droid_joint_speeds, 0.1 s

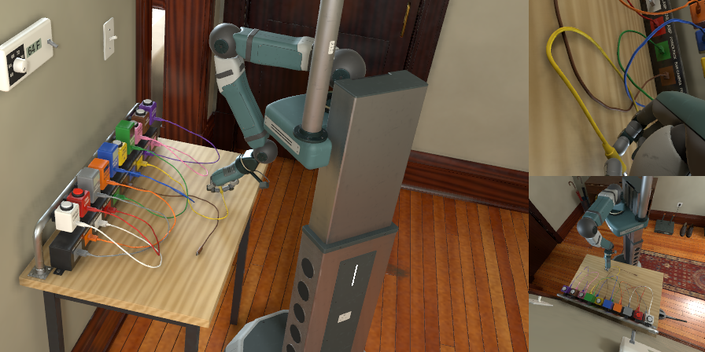R joints -45 81 129 -75 -42, 313 223 14, 43 -12 -89, 23 97 -2, 0, tips 18 35 106, 19 56 108, 7 44 65. Torso joints 857. Base. Camera -1180 1057 1216, 69 -46 -55, -49 -86 11

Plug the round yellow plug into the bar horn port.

[-0.31, -0.81, 0.25, 0.93, -0.61, 1.00, 0.000, 0.000, 0.000, 0.000, 0.000, 0.000, 0.000, 0.000, 0.000, -0.001, 0.000, 0.000, 0.00]
